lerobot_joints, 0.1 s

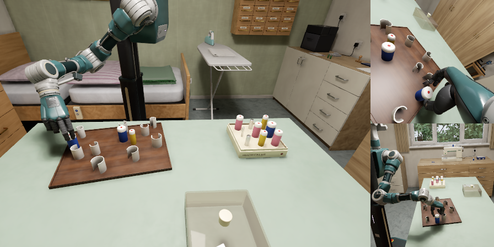R joints -49 -1 90 105 72 -70 -39, -64 -557 82, -1 0 -100, 75 -67 0, 43, tips 15 18 124, 24 75 126, 7 76 126, -10 40 66, -21 39 60. Torso joints 763. Base. Camera 473 -997 487, -19 82 -54, 97 24 3
{"j1.pos": -49.0, "j2.pos": -0.7, "j3.pos": 89.6, "j4.pos": 105.4, "j5.pos": 72.1, "j6.pos": -69.5, "j7.pos": -39.3, "grip.pos": 45, "thumb_x.pos": 14.9, "thumb_y.pos": 17.7, "thumb_z.pos": 124.4, "index_x.pos": 23.9, "index_y.pos": 75.4, "index_z.pos": 125.6, "middle_x.pos": 6.7, "middle_y.pos": 76.2, "middle_z.pos": 125.5, "ring_x.pos": -9.9, "ring_y.pos": 40.5, "ring_z.pos": 66.1, "little_x.pos": -21.1, "little_y.pos": 39.2, "little_z.pos": 59.6, "t1.pos": 763.4, "forward.pos": 0.0, "left.pos": 0.0, "turn_left.pos": 0.0}

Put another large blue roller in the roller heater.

{"j1.pos": -48.1, "j2.pos": -1.0, "j3.pos": 88.7, "j4.pos": 104.0, "j5.pos": 71.6, "j6.pos": -68.4, "j7.pos": -40.8, "grip.pos": 45, "thumb_x.pos": 15.0, "thumb_y.pos": 17.7, "thumb_z.pos": 124.4, "index_x.pos": 23.9, "index_y.pos": 75.2, "index_z.pos": 125.5, "middle_x.pos": 6.7, "middle_y.pos": 76.2, "middle_z.pos": 125.5, "ring_x.pos": -9.9, "ring_y.pos": 40.5, "ring_z.pos": 66.1, "little_x.pos": -21.7, "little_y.pos": 39.3, "little_z.pos": 59.1, "t1.pos": 763.4, "forward.pos": 0.0, "left.pos": 0.0, "turn_left.pos": 0.0}
